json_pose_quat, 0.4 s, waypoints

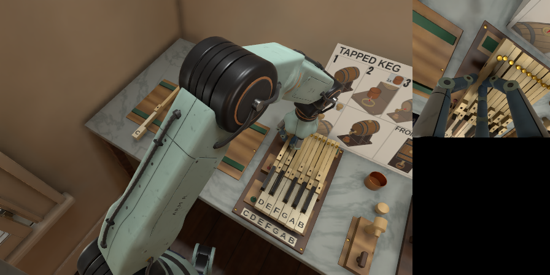R 417 -344 57, 5 2 -100, -36 -93 -4, 6, tips 0 -16 146, 4 7 143, -6 7 143. Base. Camera -52 -169 743, 54 12 -84, 17 -98 -2
{"arm": {"position": [0.417, -0.344, 0.057], "rotation": [0.014, -0.983, 0.182, -0.024], "gripper": 0.006, "thumb": [0.000, -0.016, 0.146], "index": [0.004, 0.007, 0.143], "middle": [-0.006, 0.007, 0.143]}, "base": [0.000, 0.000, 0.000]}

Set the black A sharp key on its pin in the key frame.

{"arm": {"position": [0.417, -0.344, 0.058], "gripper": 0.012, "thumb": [0.000, 0.003, 0.136], "index": [-0.012, -0.006, 0.130], "middle": [0.011, -0.005, 0.130]}}
